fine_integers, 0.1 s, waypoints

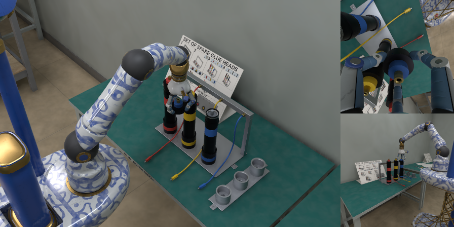R 528 36 1024, 0 -1 -100, -56 83 0, 52, tips 0 -32 146, 30 18 146, -30 18 146. Base. Camera -322 -867 2132, 49 55 -68, 74 -67 0
52844,3593,102404,9105,-30018,89,5198,0,-3166,14583,3042,1807,14595,-2981,1820,14605,0,0,0

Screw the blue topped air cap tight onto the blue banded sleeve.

55144,-276,104899,13032,-28500,124,3770,0,-640,13478,-246,-83,12851,289,-110,12848,-39,-34,-1
